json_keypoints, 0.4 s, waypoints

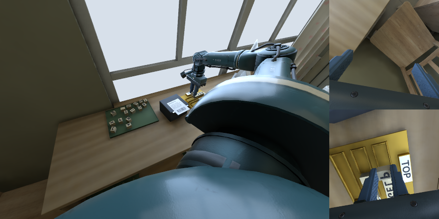R 339 -635 842, 1 1 -100, 94 -33 0, 23. L 549 172 1050, 0 0 -100, 0 100 0, 110. Base. Head -50 45. Camera 82 -62 1297, 46 -54 -71, -76 -65 0
{"right": {"points": [337.8, -635.3, 962.3, 318.3, -627.6, 842.2, 358.9, -641.6, 842.4]}, "left": {"points": [549.2, 171.9, 1169.7, 549.1, 236.8, 1049.6, 549.2, 106.8, 1049.7]}, "base": [0.0, 0.0, 0.000], "head": [-0.866, 0.785]}

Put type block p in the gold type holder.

{"right": {"points": [337.6, -635.6, 948.4, 328.9, -631.7, 828.4, 347.9, -638.1, 828.4]}, "base": [-0.2, -0.1, 0.000]}
